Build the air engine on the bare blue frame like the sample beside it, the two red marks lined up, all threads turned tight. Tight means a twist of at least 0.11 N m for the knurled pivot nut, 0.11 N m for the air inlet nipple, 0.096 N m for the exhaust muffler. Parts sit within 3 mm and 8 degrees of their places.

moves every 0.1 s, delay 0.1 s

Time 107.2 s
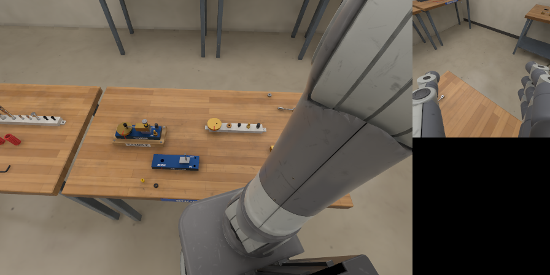C557 R634621370574549547552503415152t500408676i530590678m500590678r470590678e537520281

hold
Ri500503499r500503499
Ri500513494r500513494
Ri500520490r500520490
Ri500528483r500528483
Ri500522485r500522485
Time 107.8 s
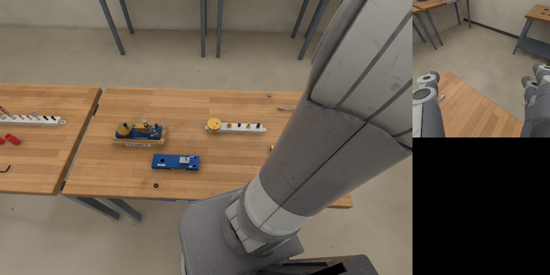C557 R634621370574549547552503415152t500408676i530610668m500590678r470610668e537520281

Ri500512491r500512491
Ri500506495r500506495
Ri500503497r500503497
Rt500501500m500499500
R496501507501498502500t500509500i500502498m500491500r500502498
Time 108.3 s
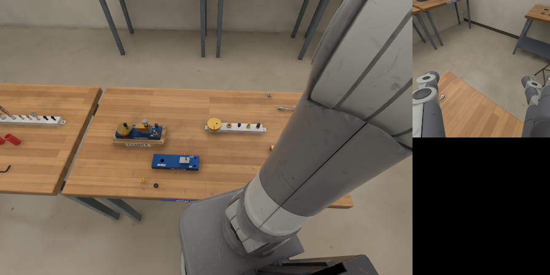C557 R634621370574549547552503415152t500407676i530622659m500590678r470622659e537520281

R490502519502495505500t500512500m500488500
R484503528502493508500t500511500m500489500
R480504533502492511500t500509499m500490499
R475505535502491513500t500507499m500489499
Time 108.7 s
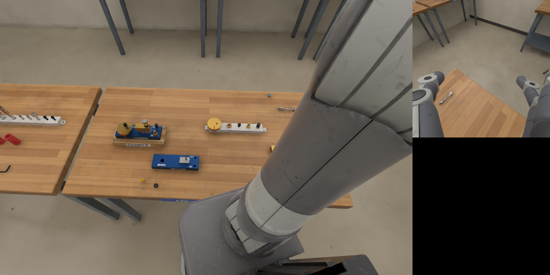C557 R628622381563555555559513420132t500421676i530622660m500576679r470622660e539520283

R472506535501491513500t500507499m500489499
R477505527500493510500t500506500m500488500
R487503515499496506500t500507500m500487500
R494501506499498503500t500508500m500487500
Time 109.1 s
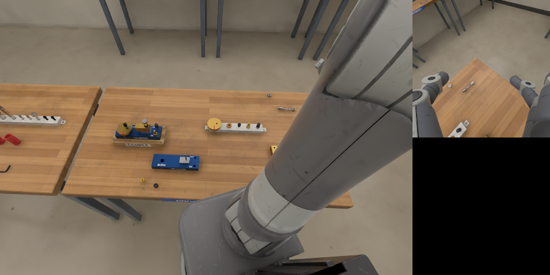C557 R618625392549563560563522426113t500427676i530622660m500563678r470622660e541521285

R496500504500498502500t500509500m500488500
R496500504500498502500t500509500m500488500
R496501504500499502500t500509500m500488500
R496501504500499502500t500510500m500488500
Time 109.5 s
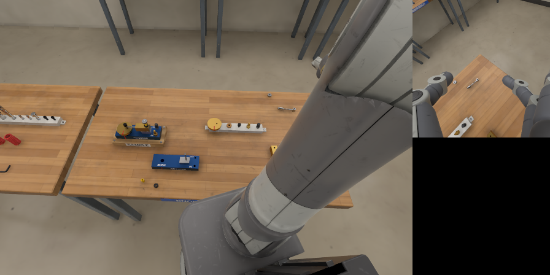C557 R617625394546565561564523427089t500436676i530622660m500548678r470622660e542521286

R496501503t500510500m500488500
R496501503499499501500t500510500m500488500
R496502503499499502500t500510500m500488500
R495502504499499502500t500511500m500488500
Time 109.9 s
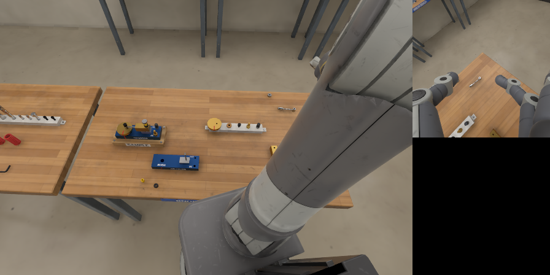C557 R615626396543566562565525428064t500447676i530622660m500534678r470622660e542521286

R496501504499499502500t500512500m500495500e496500505
R496500504500499502500t500512500m500495500e494500506
R495500505500499502500t500512500m500496500e494501506
R495501506500499502500t500512500m500497500e495501506
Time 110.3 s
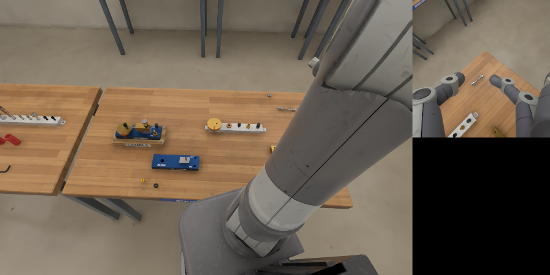C557 R613627397540568562565526429040t500461676i530622660m500524678r470622660e541521288

R495501506500499502500t500513500e496500506
R494502505499499502500t500504499m500494499e497500505
R489503507498497504500t500503500m500499500e497501507
R483506510497496507500t500504499m500496499
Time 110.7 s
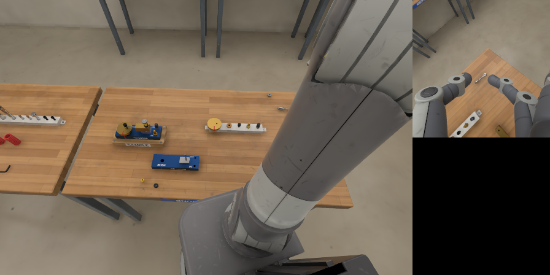C557 R609627400535570562566528431027t500470676i530622660m500520677r470622660e539521291

R480508513496496508500t500513496i500499500m500485494r500499500
R478510514495496508500t500502500i500503497m500501500r500503497
R472512515494495510500t500501501i500505496m500506502r500505496
R467515514491494512500i500505496r500505496
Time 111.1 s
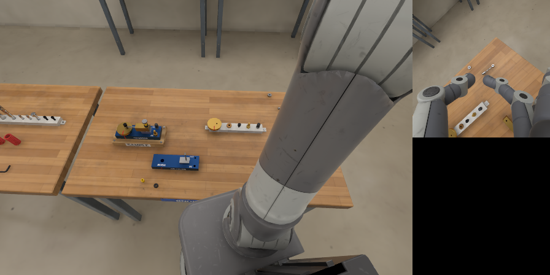C557 R600631405524577559567531432015t500477674i530619662m500515676r470619662e538523297

R465518512489494512500i500504496r500504496
R466519508487496511500
R469519504486497510500i500502498r500502498
R472519500485498508500i500504496r500504496
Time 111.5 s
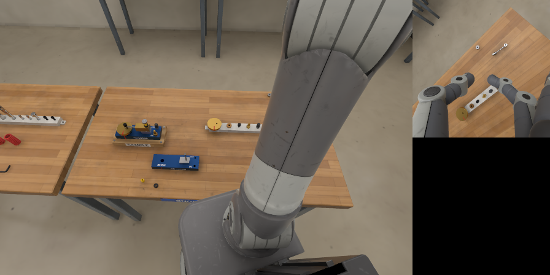C557 R585639409505589545566531431024t500475676i530621660m500522678r470621660e536526309

R476520497484499506500
R478520496484499504500
R481519494483500502500i500503497r500503497e494513526
R484519493483502501500
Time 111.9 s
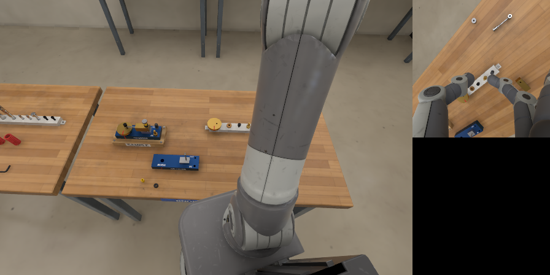C557 R573649407497598519564516425024t500475676i530622660m500522678r470622660e533531320

R487518492484504499500i500503497r500503497
R490514493486503497500
hold
R499501499498500500500r500503497
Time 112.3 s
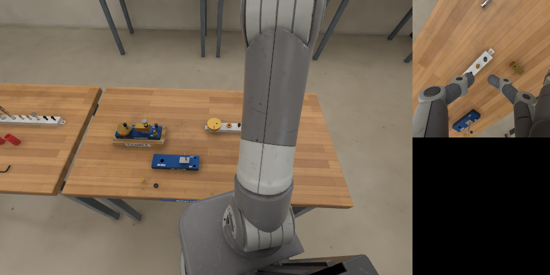C557 R569655404500600501561500421024t500475676i530621660m500522678r470621660e529536328

Ri500503497
R501500500
Rr500503497
Ri500503497
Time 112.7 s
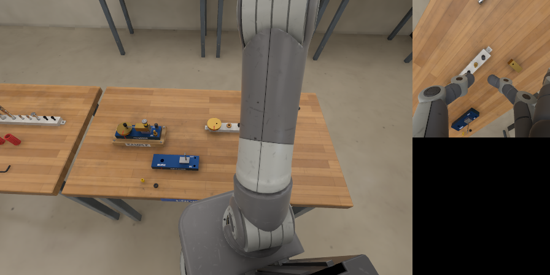C557 R569655404500600500561500421024t500475676i530620661m500522678r470620661e529536329

R501502500
R500508500i500503497r500503497e499508500
R499515500i500503497e499516499
R500521500i500503497r500503497e500520499
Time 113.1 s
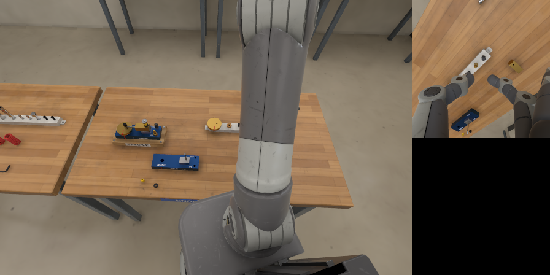C557 R569656404500600500561500421024t500475676i530619662m500522678r470618663e528538329

R501525500i500507494r500507494e500521502
R500525500e500521502
R499521500i500508493r500508493e500520500
R500519499i500503497r500503497e500519499
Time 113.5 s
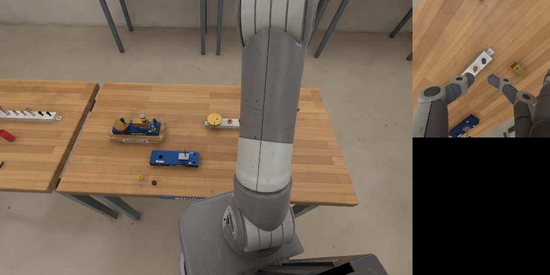C557 R569657404500600500561500421024t500475676i530623658m500522678r470623659e529538330

R500519499e500519499
R500520500e500520500
R500519500e499520500
R500518500e500519499
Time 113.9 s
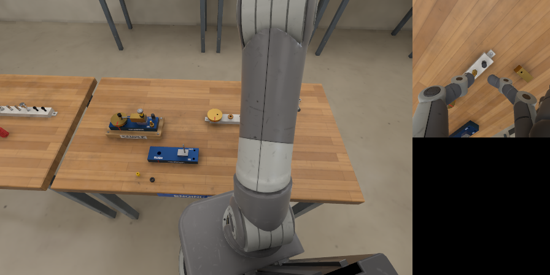C557 R569657404500600500561500421024t500475676i530625657m500522678r470624657e528538330

R500519500e500519499
R500520500e500520500
R500520500e500520500
R500517500e500519499
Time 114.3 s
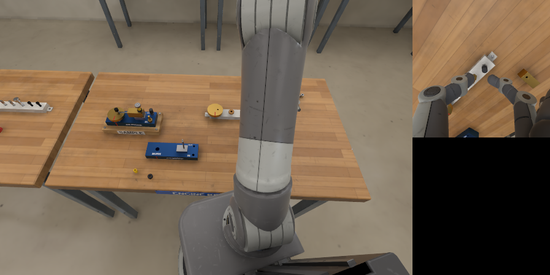C557 R569657404500600500561500421024t500475676i530625657m500522678r470625657e529538330

R500512500e500517496
R500506500e500510497
hold
hold
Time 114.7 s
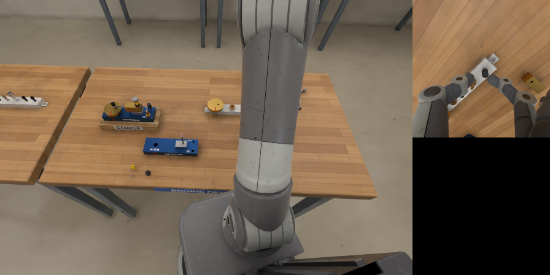C557 R569655404500600500561500421024t500475676i530625657m500522678r470625657e529536329

hold
hold
R500506494
R499512490
